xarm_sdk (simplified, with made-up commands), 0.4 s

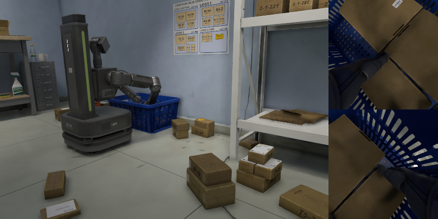R 513 -40 68, -1 71 -71, 1 -71 -71, 26, tips 58 74 73, 26 107 94, 5 117 97, -18 110 92, -38 90 81. L 514 33 68, -4 -71 -70, -3 -70 71, 26, tips 58 -74 73, 26 -108 94, 4 -117 97, -18 -110 93, -38 -92 82. Base. Camera -982 -1612 673, 72 66 -22, 67 -74 -3
right.set_servo_cartesian([512.6, -40.4, 67.8, -134.9, 0.0, 0.8])
right.set_gripper_position(272)
right.move_thumb(57.8, 73.6, 72.6)
right.move_index(26.3, 106.9, 93.9)
right.move_middle(4.7, 117.1, 96.9)
right.move_ring(-17.6, 110.1, 92.5)
right.move_little(-37.6, 90.5, 81.4)
left.set_servo_cartesian([514.0, 33.4, 67.9, 134.6, 0.1, -2.8])
left.set_gripper_position(275)
left.move_thumb(58.2, -73.5, 72.9)
left.move_index(26.1, -107.5, 93.5)
left.move_middle(4.4, -117.0, 96.9)
left.move_ring(-18.2, -109.8, 92.5)
left.move_little(-37.8, -91.6, 81.9)
base.move(0.0, 0.0, 0.0)

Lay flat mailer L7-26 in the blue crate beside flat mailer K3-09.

right.set_servo_cartesian([512.6, -43.2, 72.0, -134.1, -0.1, 0.5])
right.set_gripper_position(318)
right.move_thumb(58.0, 73.5, 72.5)
right.move_index(27.5, 111.6, 90.1)
right.move_middle(4.7, 121.1, 92.9)
right.move_ring(-17.6, 114.1, 89.5)
right.move_little(-38.9, 94.3, 78.3)
left.set_servo_cartesian([514.3, 38.0, 72.3, 133.9, -0.1, -2.5])
left.set_gripper_position(310)
left.move_thumb(57.9, -73.7, 73.0)
left.move_index(27.4, -110.0, 91.6)
left.move_middle(4.4, -122.0, 92.9)
left.move_ring(-18.2, -114.8, 89.5)
left.move_little(-39.5, -94.7, 78.7)
base.move(0.0, -0.2, 0.0)
